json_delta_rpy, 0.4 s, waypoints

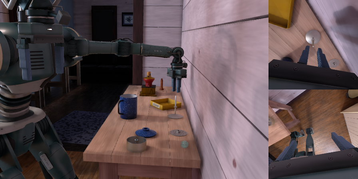R 331 -252 365, 0 0 -100, 0 -100 0, 110. L 479 631 160, 1 0 -100, 83 -56 1, 25. Base. Camera 790 -777 460, -36 91 -21, 93 37 1

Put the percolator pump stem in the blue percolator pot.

{"right": {"position": {"x": 0.2, "y": 0.0, "z": -0.2}}, "left": {"position": {"x": 0.5, "y": 0.3, "z": -56.2}, "rotation": {"roll": 0.0, "pitch": 0.0, "yaw": 0.4}}, "base": {"forward": 0.0, "left": 0.1, "turn_left": 0.0}}
